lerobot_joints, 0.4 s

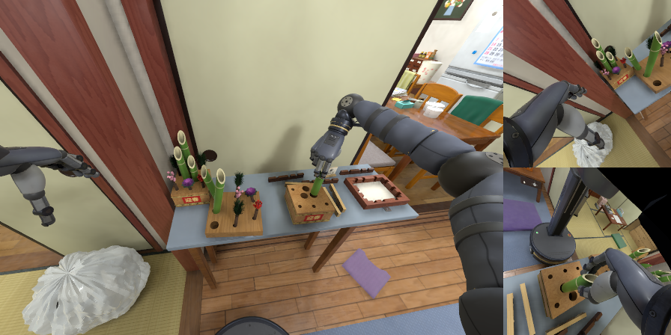R joints 90 41 -86 63 123 -107 -109, 549 -259 204, 0 0 -100, -72 69 0, 20, tips 14 27 124, 24 61 126, 6 62 126, -10 43 56, -22 41 51. L joints 100 93 -64 136 90 -89 42, 377 359 332, 0 0 -100, -100 0 0, 96, tips 15 12 123, 21 -106 124, 4 -106 125, -13 -107 122, -28 -104 102. Torso joints 638. Camera 143 11 601, 74 -4 -67, -5 -100 1
{"right_j1.pos": 89.8, "right_j2.pos": 41.2, "right_j3.pos": -86.2, "right_j4.pos": 62.8, "right_j5.pos": 123.4, "right_j6.pos": -106.8, "right_j7.pos": -108.6, "right_grip.pos": 21, "right_thumb_x.pos": 14.5, "right_thumb_y.pos": 26.7, "right_thumb_z.pos": 124.4, "right_index_x.pos": 23.8, "right_index_y.pos": 60.9, "right_index_z.pos": 125.9, "right_middle_x.pos": 5.9, "right_middle_y.pos": 62.0, "right_middle_z.pos": 125.5, "right_ring_x.pos": -9.9, "right_ring_y.pos": 43.0, "right_ring_z.pos": 55.9, "right_little_x.pos": -21.6, "right_little_y.pos": 41.4, "right_little_z.pos": 51.3, "left_j1.pos": 100.4, "left_j2.pos": 93.1, "left_j3.pos": -63.5, "left_j4.pos": 135.6, "left_j5.pos": 90.3, "left_j6.pos": -89.1, "left_j7.pos": 42.4, "left_grip.pos": 100, "left_thumb_x.pos": 15.1, "left_thumb_y.pos": 12.0, "left_thumb_z.pos": 123.1, "left_index_x.pos": 21.1, "left_index_y.pos": -105.7, "left_index_z.pos": 124.2, "left_middle_x.pos": 4.0, "left_middle_y.pos": -106.2, "left_middle_z.pos": 125.3, "left_ring_x.pos": -12.5, "left_ring_y.pos": -106.9, "left_ring_z.pos": 121.5, "left_little_x.pos": -28.1, "left_little_y.pos": -104.4, "left_little_z.pos": 102.2, "t1.pos": 638.0}

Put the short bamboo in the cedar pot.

{"right_j1.pos": 88.8, "right_j2.pos": 41.9, "right_j3.pos": -86.0, "right_j4.pos": 64.5, "right_j5.pos": 123.1, "right_j6.pos": -105.6, "right_j7.pos": -108.0, "right_grip.pos": 5, "right_thumb_x.pos": 16.1, "right_thumb_y.pos": 46.0, "right_thumb_z.pos": 119.2, "right_index_x.pos": 22.0, "right_index_y.pos": 50.7, "right_index_z.pos": 122.6, "right_middle_x.pos": 5.5, "right_middle_y.pos": 52.8, "right_middle_z.pos": 122.0, "right_ring_x.pos": -10.1, "right_ring_y.pos": 43.3, "right_ring_z.pos": 55.7, "right_little_x.pos": -21.2, "right_little_y.pos": 41.4, "right_little_z.pos": 51.3, "left_j1.pos": 100.4, "left_j2.pos": 93.1, "left_j3.pos": -63.5, "left_j4.pos": 135.6, "left_j5.pos": 90.3, "left_j6.pos": -89.1, "left_j7.pos": 42.4, "left_grip.pos": 100, "left_thumb_x.pos": 15.1, "left_thumb_y.pos": 12.0, "left_thumb_z.pos": 123.1, "left_index_x.pos": 21.1, "left_index_y.pos": -105.7, "left_index_z.pos": 124.2, "left_middle_x.pos": 4.0, "left_middle_y.pos": -106.2, "left_middle_z.pos": 125.3, "left_ring_x.pos": -12.5, "left_ring_y.pos": -106.9, "left_ring_z.pos": 121.5, "left_little_x.pos": -28.1, "left_little_y.pos": -104.4, "left_little_z.pos": 102.2, "t1.pos": 638.0}
